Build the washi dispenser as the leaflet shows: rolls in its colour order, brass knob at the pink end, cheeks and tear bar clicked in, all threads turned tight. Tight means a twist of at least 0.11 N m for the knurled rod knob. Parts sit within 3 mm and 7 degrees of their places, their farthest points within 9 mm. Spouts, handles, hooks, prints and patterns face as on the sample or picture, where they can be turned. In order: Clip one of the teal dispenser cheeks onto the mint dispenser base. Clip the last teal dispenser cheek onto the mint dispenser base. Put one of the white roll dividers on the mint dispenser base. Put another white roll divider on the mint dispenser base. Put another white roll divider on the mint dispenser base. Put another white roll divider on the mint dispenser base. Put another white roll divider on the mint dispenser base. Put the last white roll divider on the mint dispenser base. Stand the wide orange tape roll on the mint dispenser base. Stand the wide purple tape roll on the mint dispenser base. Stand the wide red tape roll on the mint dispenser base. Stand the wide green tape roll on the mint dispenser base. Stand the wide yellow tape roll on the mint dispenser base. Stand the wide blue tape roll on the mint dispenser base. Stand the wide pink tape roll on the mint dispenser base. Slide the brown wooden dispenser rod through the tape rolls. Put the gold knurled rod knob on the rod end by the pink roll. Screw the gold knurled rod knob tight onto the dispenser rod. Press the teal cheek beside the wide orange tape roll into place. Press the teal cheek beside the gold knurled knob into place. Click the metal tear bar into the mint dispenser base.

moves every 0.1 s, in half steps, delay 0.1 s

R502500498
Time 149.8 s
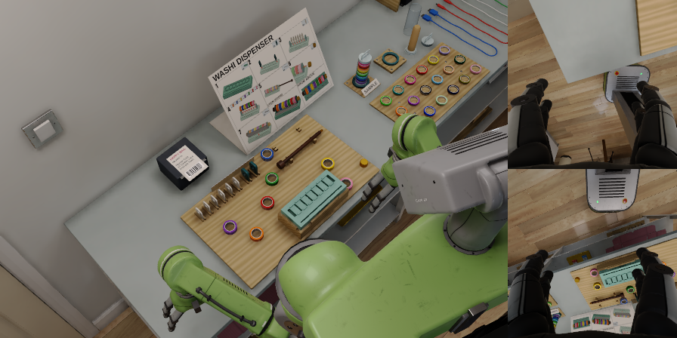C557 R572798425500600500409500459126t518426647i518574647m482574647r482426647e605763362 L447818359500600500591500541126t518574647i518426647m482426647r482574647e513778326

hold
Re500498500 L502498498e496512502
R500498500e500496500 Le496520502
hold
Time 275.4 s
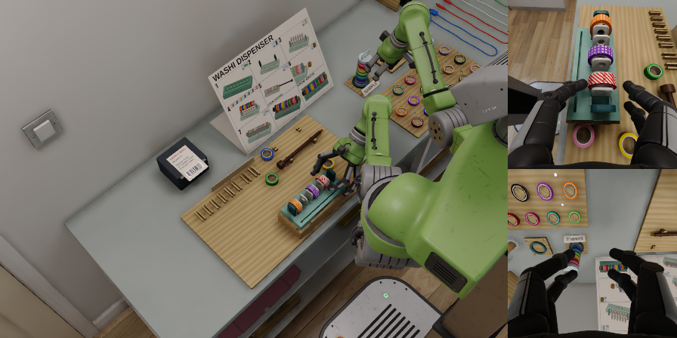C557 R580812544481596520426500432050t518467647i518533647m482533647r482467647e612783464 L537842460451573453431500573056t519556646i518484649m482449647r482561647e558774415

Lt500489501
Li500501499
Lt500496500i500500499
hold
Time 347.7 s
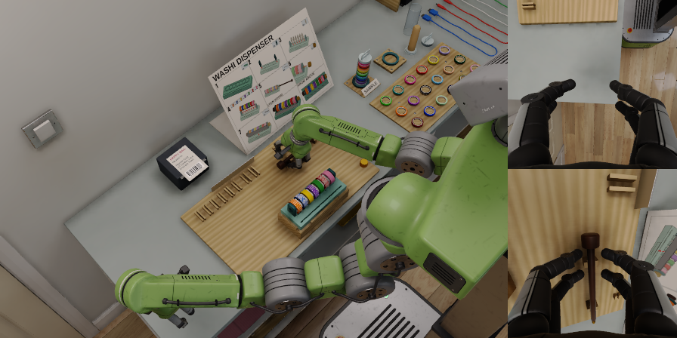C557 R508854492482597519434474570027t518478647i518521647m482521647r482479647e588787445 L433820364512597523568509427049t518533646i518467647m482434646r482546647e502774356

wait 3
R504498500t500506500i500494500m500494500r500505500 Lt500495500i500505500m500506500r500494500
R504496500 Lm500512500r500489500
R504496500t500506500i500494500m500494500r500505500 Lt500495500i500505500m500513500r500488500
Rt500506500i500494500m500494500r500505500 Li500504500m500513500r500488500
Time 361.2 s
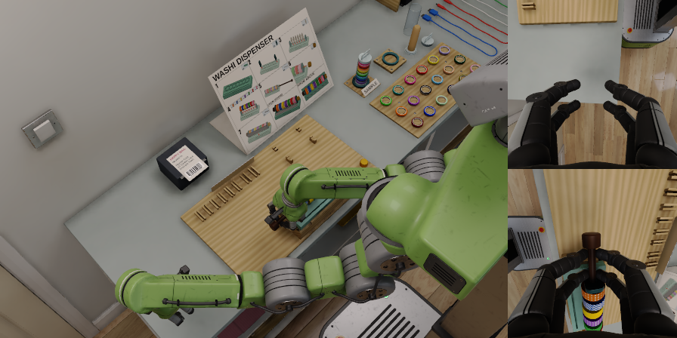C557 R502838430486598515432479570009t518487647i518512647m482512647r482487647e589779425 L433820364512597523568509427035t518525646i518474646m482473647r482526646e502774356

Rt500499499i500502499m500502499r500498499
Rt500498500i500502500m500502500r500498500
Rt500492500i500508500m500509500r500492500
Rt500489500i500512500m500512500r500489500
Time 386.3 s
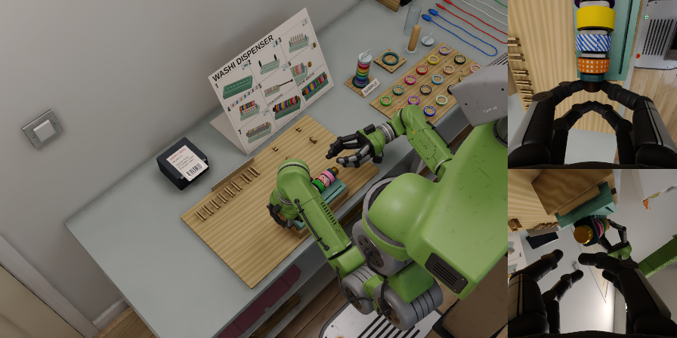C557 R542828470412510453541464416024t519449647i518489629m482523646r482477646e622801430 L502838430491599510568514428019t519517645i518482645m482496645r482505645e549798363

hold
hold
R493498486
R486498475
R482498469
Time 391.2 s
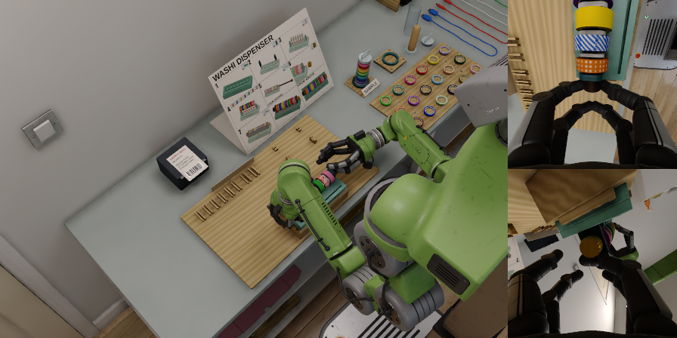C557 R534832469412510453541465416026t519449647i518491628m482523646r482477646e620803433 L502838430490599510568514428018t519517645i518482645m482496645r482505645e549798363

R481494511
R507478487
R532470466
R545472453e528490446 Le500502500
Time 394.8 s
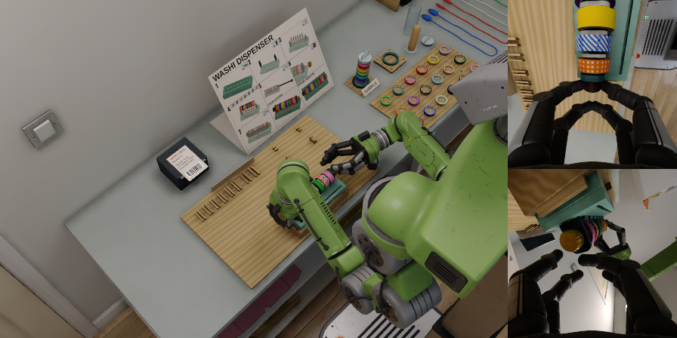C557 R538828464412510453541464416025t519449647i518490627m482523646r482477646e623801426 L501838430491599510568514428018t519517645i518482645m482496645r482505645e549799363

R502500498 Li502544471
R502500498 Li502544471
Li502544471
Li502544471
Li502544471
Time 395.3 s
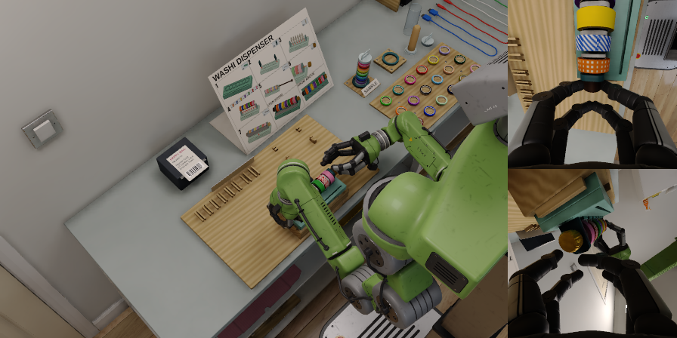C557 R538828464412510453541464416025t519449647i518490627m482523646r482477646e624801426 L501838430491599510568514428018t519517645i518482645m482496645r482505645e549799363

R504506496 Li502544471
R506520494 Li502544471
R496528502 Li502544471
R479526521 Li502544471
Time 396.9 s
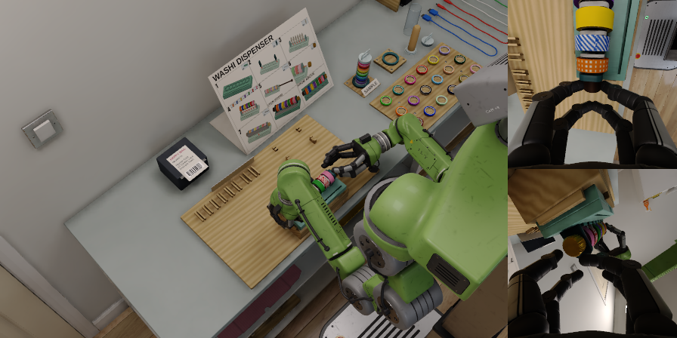C557 R538830463412510453541464416027t519449647i518491627m482523646r482477646e624802425 L502838430491599511568514428018t518517645i518482645m482496645r482505645e549799363

R466530534i500498499 Li501544471
R458536537 Li501544471
R456526533i500494497 Li501544471
R463504521i500494497 Li501544471
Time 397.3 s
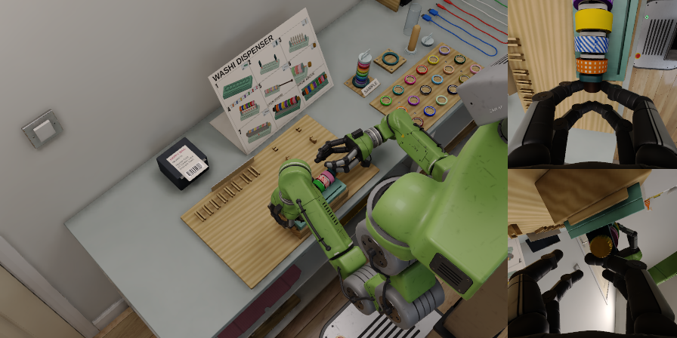C557 R533833471413510452542464416033t519449647i518497630m482523646r482477646e620802434 L502838430490599511568514428018t518517645i518482645m482496645r482505645e549798363

R487488509502498502500
R512478501507496510500
R534476496513490519500
R545478489520484527500
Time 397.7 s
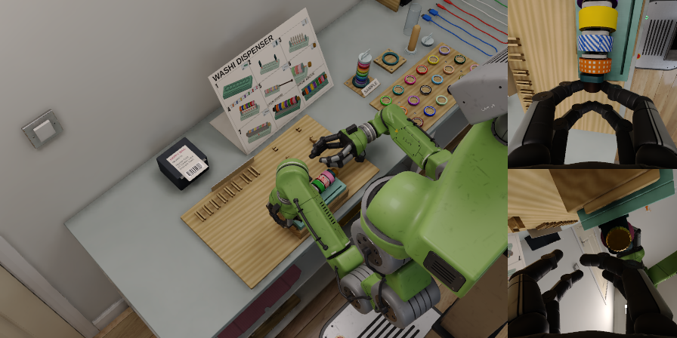C557 R531831473414508450545468417027t519449647i518492628m482523646r482477646e617802438 L501838431491599511568514428018t518517645i518482645m482496645r482505645e549799363

R545484485526478532500
R541490483530474534500
R531496484530474532500
R523502482528478526500
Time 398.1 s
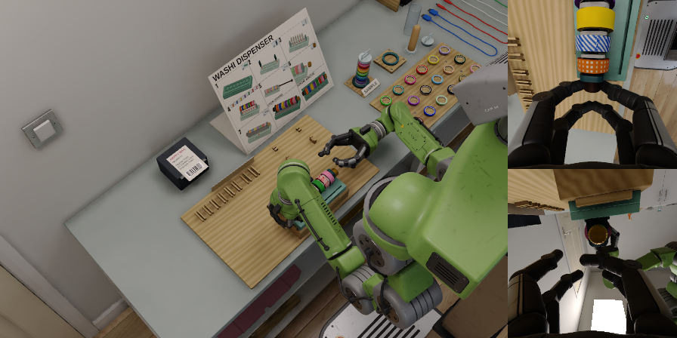C557 R541828470421501438561495421027t519449647i518492627m482523646r482477646e617802441 L502838430491599510568514428018t518517645i518482645m482496645r482505645e549799363

R515502487519484519500
hold
R504500496
hold
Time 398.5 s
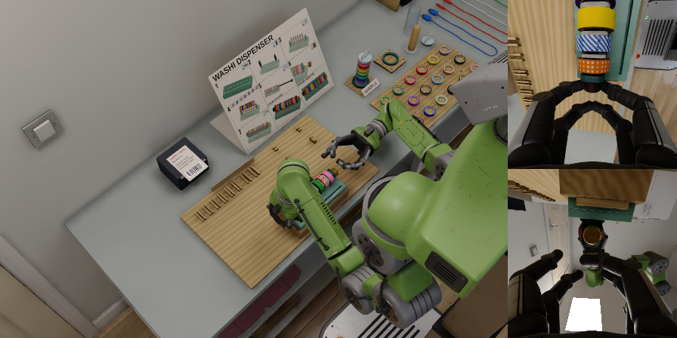C557 R543829468427500432568511427027t519449647i518492627m482523646r482477646e616802444 L502838430491599511568514428018t518517645i518482645m482496645r482505645e549799363

hold
Rt500522500i500506507m500501500r500498500
Rt500527500i500515510
Ri500516509
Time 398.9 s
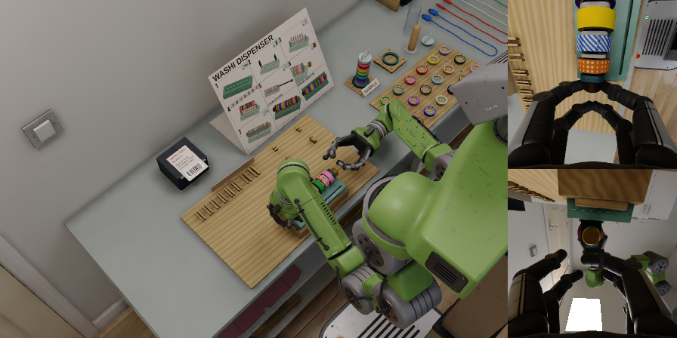C557 R543829468427500432568510427018t519462647i518495632m482523646r482476646e616802444 L502838430491599510568514428018t518517645i518482645m482496645r482505645e549799363

Rt500508499i500517508m500501500
Ri500516507
Ri500512506
Ri500509504
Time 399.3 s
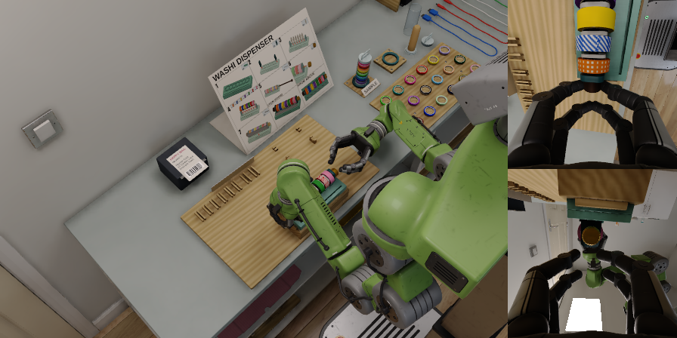C557 R543829468427500432568510427025t519475646i518516642m482524647r482475647e616802444 L502838430491599511568514428018t518517645i518482645m482496645r482505645e549799363

Ri500507503
hold
hold
R500504498t500502500i500498500m500496499r500503499
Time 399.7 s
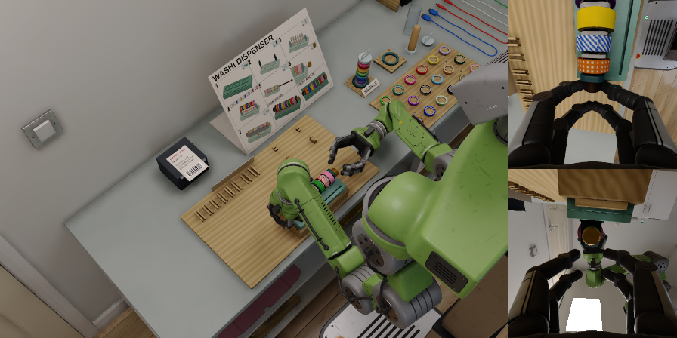C557 R543829468427500432568510427033t519475646i518524646m482525647r482475647e616802444 L502838430491599510568514428018t518517645i518482645m482496645r482505645e549799363

R498510498t500509498i500487497m500486496r500514496
R498516498t500502500i500498500m500497500r500503500
R498520498t500498500i500503501m500503501r500497501
R498520496t500496501i500506502r500494502
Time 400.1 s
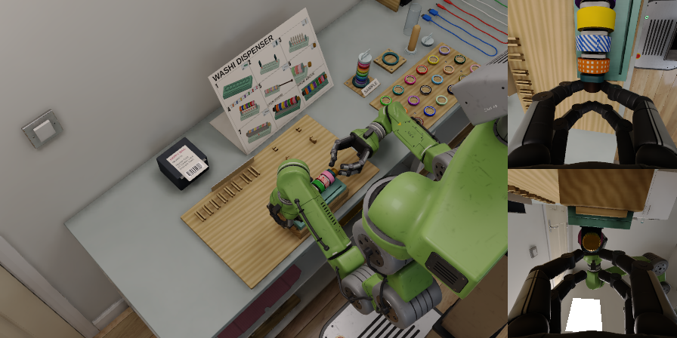C557 R543831468427500431568510428023t519480646i518518645m482518645r482482645e616802445 L502838430491599511568514428018t518517645i518482645m482496645r482505645e549799363

R498516496m500504501
R498510498
R500506498
hold
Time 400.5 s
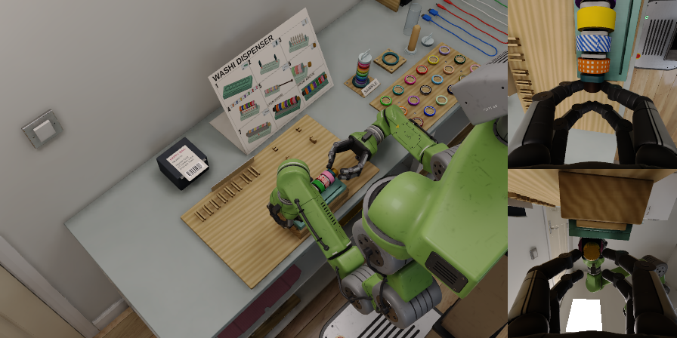C557 R542835468427500431568510428030t519477646i518523647m482523647r482478646e615802446 L502838430491599511568514428018t518517645i518482645m482496645r482505645e549799363

hold
R500500500
hold
hold
hold
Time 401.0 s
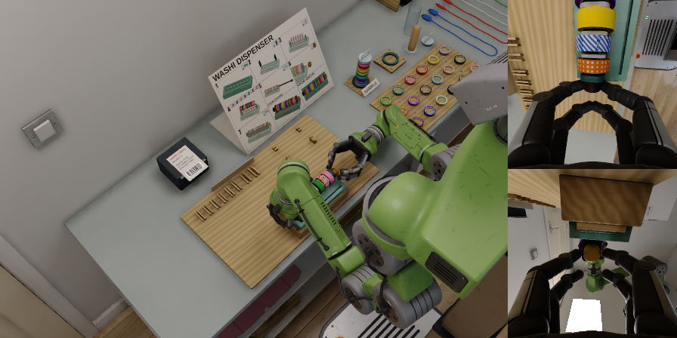C557 R542835468427500432568510427030t519477646i518523647m482523647r482478646e615802446 L502838430491599510568514428018t518517645i518482645m482496645r482505645e549799363

R502498498
Rt500502500i500497500m500497500r500502500
Rt500504500i500495500m500495500r500505500
Rt500504500i500495500m500495500
Rt500504500i500495500m500495500r500505500
Rt500499500i500499500m500495500r500505500
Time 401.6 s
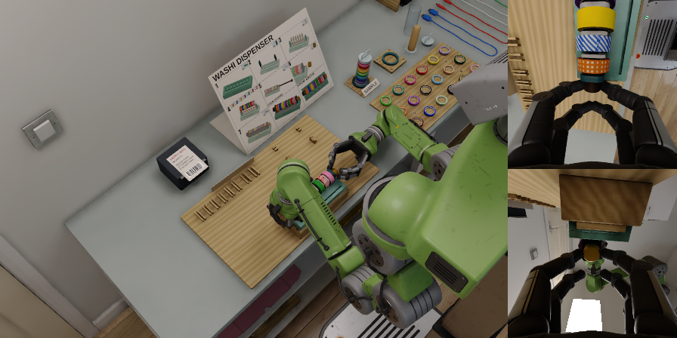C557 R542835468427500432568510427024t519480646i518519647m482519647r482481646e615802446 L502838430491599511568514428018t518517645i518482645m482496645r482505645e549799363

Rt500499500m500495500r500505500 Lt501469483i499544471
Rm500495500r500505500 Li499544471
Rm500495500r500505500 Li499544471
Rm500495500r500505500 Li499544471
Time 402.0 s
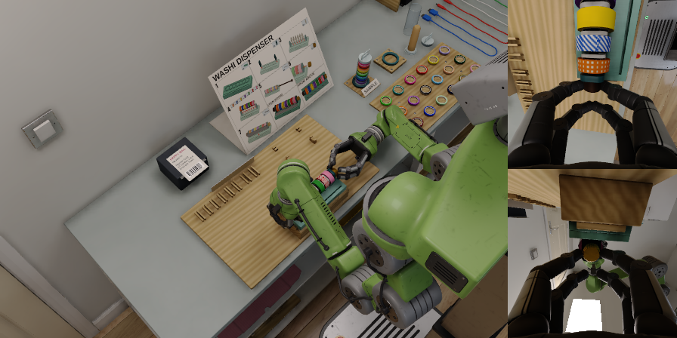C557 R542835468427500432568510427024t519479647i518519647m482513647r482487647e615802446 L502838430491599510568514428018t518517645i518482645m482496645r482505645e549799363

Rm500495500r500505500 Li499544471
Rm500495500r500505500 Li499544471
Rt500501500i500498500m500499500r500501500 Li499544471
Rt500509498i500487496m500489495r500510495 Li499544471
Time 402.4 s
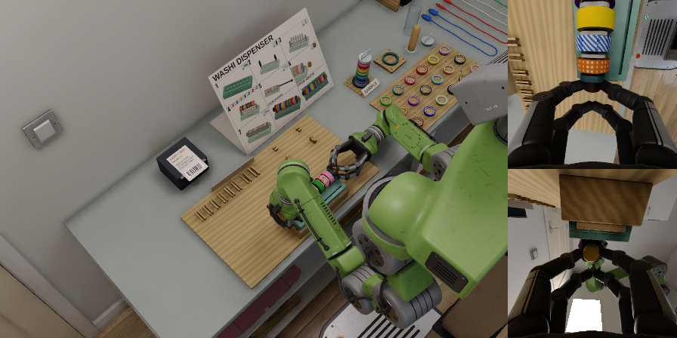C557 R542835468427500432568510427024t519479647i518519647m482508647r482492647e615802446 L502838430491599510568514428018t519517645i518482645m482496645r482505645e549799363

Rt500516494i500477490m500479488r500520488 Li499544471
Rt500521491i500471485m500473483r500526483 Li499544471
Rm500475484r500525485 Li499544471
R502500500t500521491i500471486m500474484r500526485 Li499544471
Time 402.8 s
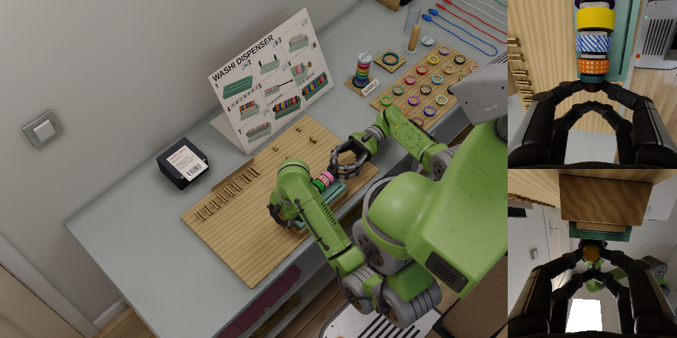C557 R542835468427500432568510427019t519481646i518516646m482505645r482495645e615802446 L502838430491599510568514428018t519517645i518482645m482496645r482505645e549799363

Li499544471
Li499544471
Li499544471
Li499544471
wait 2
R502500498
hold
R500500498
hold
R500500500496500494500
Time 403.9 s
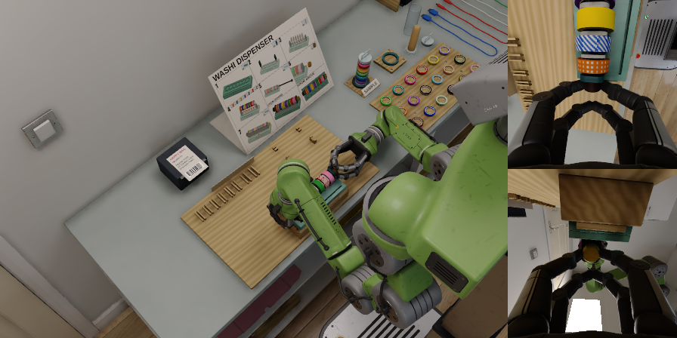C557 R542835467427500432568510427018t518482646i518516646m482505645r482495645e615802446 L502838430491599510568514428018t519517645i518482645m482496645r482505645e549799363

R500500500489500489500
R498500502483500483500
R498500502479500479500
R498500502476500478500
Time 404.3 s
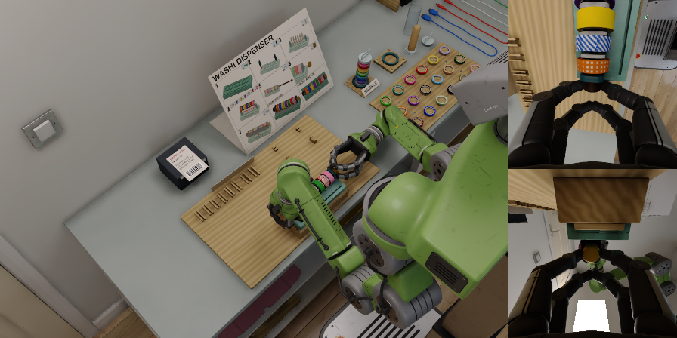C557 R542835468427500432568501427018t518482646i518516646m482505645r482495645e615802447 L502838430491599510568514428018t519517645i518482645m482496645r482505645e549799363

R498500502476500476500
R498500502476500476500
R498502502476500478500
R498502502476500478500
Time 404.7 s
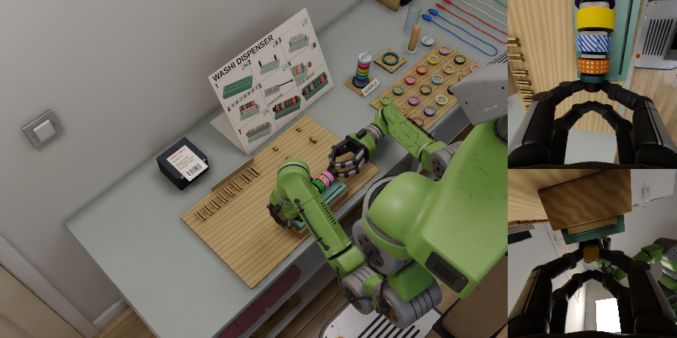C557 R541835469427500432567477429018t518482646i518516646m482505645r482495645e614801448 L502838430491599510568514428018t519517645i518482645m482496645r482505645e549799363

R498502502476500478500
R498502502481500481500
R500502500485500485500
R500502500491500491500
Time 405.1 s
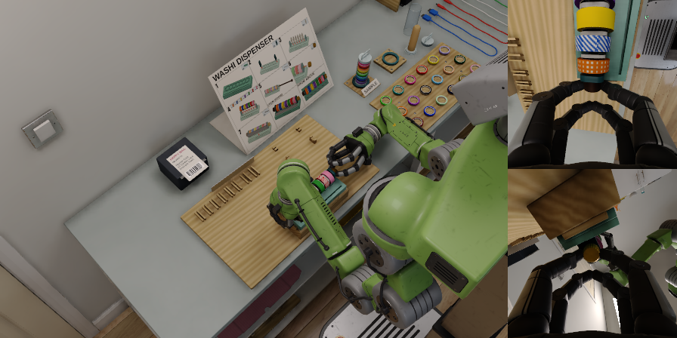C557 R540835469427500432562457434018t518482646i518516646m482505645r482495645e613800449 L502838430491599510568514428018t519517645i518482645m482496645r482505645e549799363

hold
R502500498
hold
hold
R502500500494500494500
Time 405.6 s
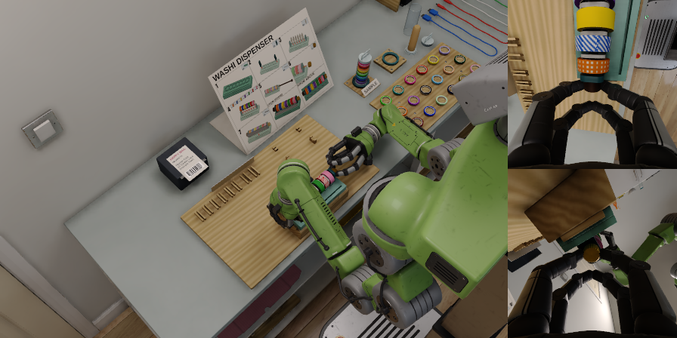C557 R540835470427500431560452436018t518482646i518516646m482505645r482495645e613800450 L502838430491599510568514428018t519517645i518482645m482496645r482505645e549799363

R500502500489500489500
R500502500487500487500
R500502500489500489500
R500500500493500492500
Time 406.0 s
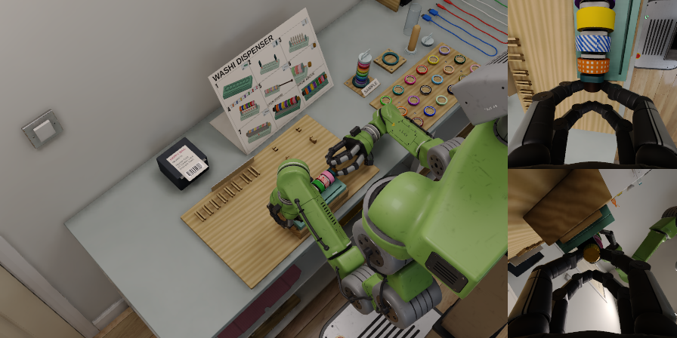C557 R540836470427500431557444440018t518482646i518516646m482505645r482495645e613800450 L502838430491599510568514428018t519517645i518482645m482496645r482505645e549799363

R502500498
R502500498
hold
hold
Rt500515494i499478491m500480489r500520489
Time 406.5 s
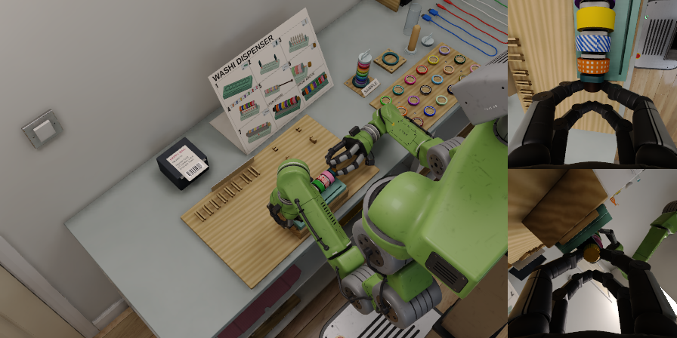C557 R540836470427500431555441441018t518482646i518516646m482505645r482495645e613800450 L502838430491599510568514428018t519517645i518482645m482496645r482505645e549799363

Rt500505498i500492498m500493497r500507497
Rt500499500i500501500m500501500r500499500
Rt500499500r500499500
Rt500499500i500501500m500501500r500499500
Rt500498500i500501500m500502500r500498500
Rt500494500i500505500m500507500r500493500
Rt500494499i500506499m500514500r500486500
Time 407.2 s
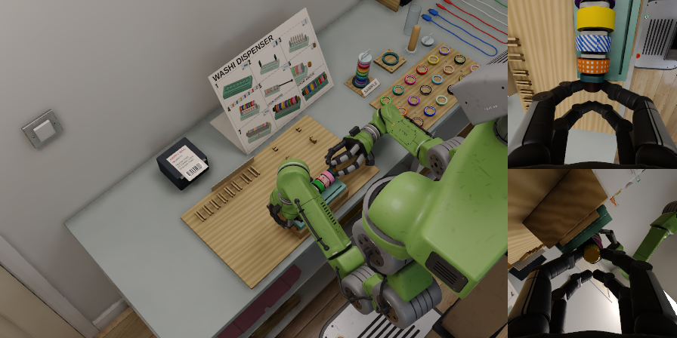C557 R540836470427500431555441441024t518479647i518519647m482508646r482492646e613800450 L502838430491599510568514428018t519517645i518482645m482496645r482505645e549799363

Rt500495500i500504500r500487501
Rt500495501i500501500m500509501
Rt501495501i500499500
Rt501494501r500498500
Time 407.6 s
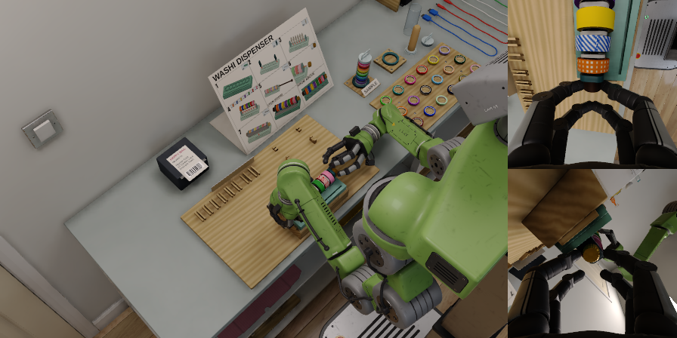C557 R540836470427500431555441441032t518476646i518524647m482521646r482479646e613800450 L502838430490599510568514428018t519517645i518482645m482496645r482505645e549799363

Rm500501500
Rt500494502
R502500498502500502500t500493502
R504500498515500515500
R506498498532500530500t501493501
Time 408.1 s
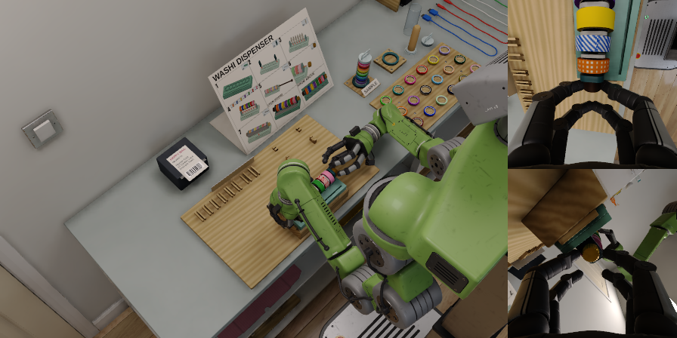C557 R540836470427500431556443440033t518474646i518523646m482523647r482477646e613800450 L502838430491599510568514428018t519517645i518482645m482496645r482505645e549799363

R508496493547500545500t501494501
R509494489556500554500
R511496487560500558500t500504500
R511498487560500558500t499507499
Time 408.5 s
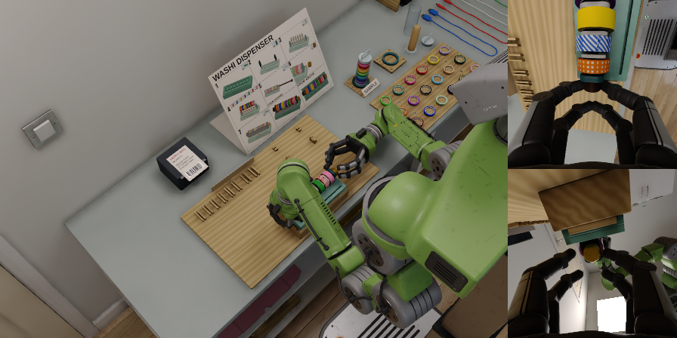C557 R541835469427500432568486428039t519468648i518523646m482523647r482477646e614801448 L501838430491599510568514428018t519517645i518482645m482496645r482505645e549799363

R509500489554500551500t499508499
R505500492543500541500
R504500494526498524500
hold
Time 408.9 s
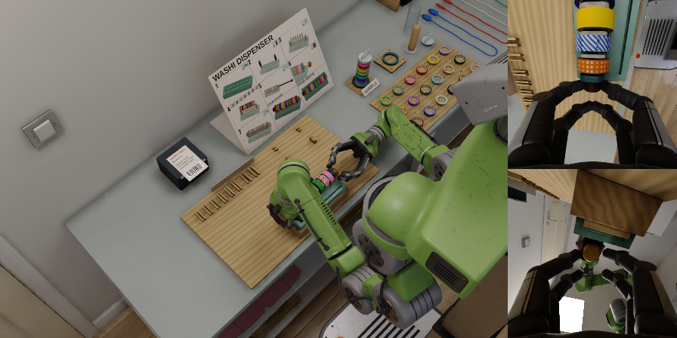C557 R543835467427500432564534431031t518477647i518523646m482523647r482477646e615803445 L502838430491599510568514428018t519517645i518482645m482496645r482505645e549799363

hold
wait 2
R500498500
hold
hold
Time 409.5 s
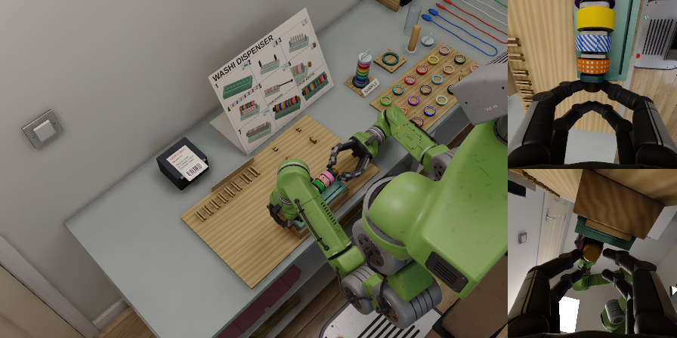C557 R543835467428500431564536433031t518477647i518523646m482523647r482477646e615803445 L502838430491599510568514428018t519517645i518482645m482496645r482505645e549799363

hold
Rt500505500i500495500m500495500r500505500
hold
Rt500505500i500495500m500495500r500505500
Ri500499500m500495500r500505500
